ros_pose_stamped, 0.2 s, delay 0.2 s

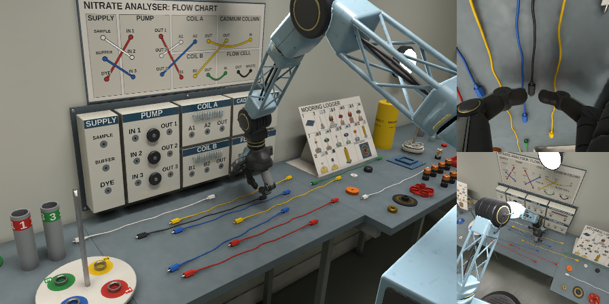R 791 -204 45, 2 -18 -98, 98 -17 5, 16, tips 0 -21 158, 30 124 157, 0 19 160, -30 124 157. Base. Camera 13 701 652, 67 -65 -37, -68 -73 3
pose: {position: {x: 0.7911, y: -0.2045, z: 0.0449}, orientation: {x: 0.762, y: 0.641, z: -0.050, w: 0.076}}
gripper: {position: 0.0163}
thumb: {thumb_x: 0.0000, thumb_y: -0.0209, thumb_z: 0.1580}
index: {index_x: 0.0303, index_y: 0.1244, index_z: 0.1569}
middle: {middle_x: 0.0000, middle_y: 0.0187, middle_z: 0.1605}
ring: {ring_x: -0.0303, ring_y: 0.1244, ring_z: 0.1569}
base: {forward: 0.0000, left: 0.0000, turn_left: 0.000}

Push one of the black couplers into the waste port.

pose: {position: {x: 0.7904, y: -0.2040, z: 0.0091}, orientation: {x: 0.760, y: 0.644, z: -0.049, w: 0.076}}
thumb: {thumb_x: 0.0000, thumb_y: -0.0208, thumb_z: 0.1581}
index: {index_x: 0.0303, index_y: 0.1249, index_z: 0.1576}
middle: {middle_x: 0.0000, middle_y: 0.0190, middle_z: 0.1606}
ring: {ring_x: -0.0303, ring_y: 0.1249, ring_z: 0.1576}
base: {forward: -0.0001, left: 0.0000, turn_left: 0.000}
